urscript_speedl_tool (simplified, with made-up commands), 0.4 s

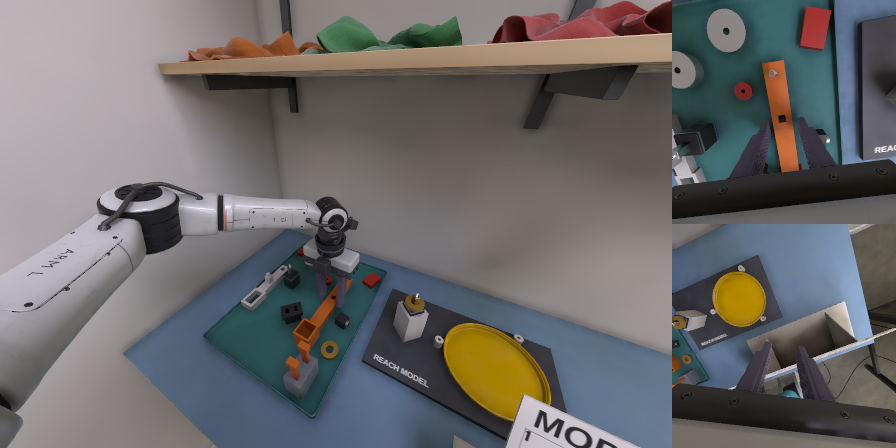R 367 206 65, 0 100 -1, 52 -1 -86, 40. L -13 493 406, 0 100 0, 87 0 -50, 45. Base. Camera 529, 0 54 84, 100 0 0

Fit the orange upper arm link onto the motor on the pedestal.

right: speedl(in_tool([0.000, 0.000, 0.000, 0.00, 0.00, 0.00]), a=5)
right: rq_move(175)
left: speedl(in_tool([0.000, 0.000, 0.038, 0.00, 0.00, 0.00]), a=5)
left: rq_move(166)
set_base([0.000, 0.000, 0.000])
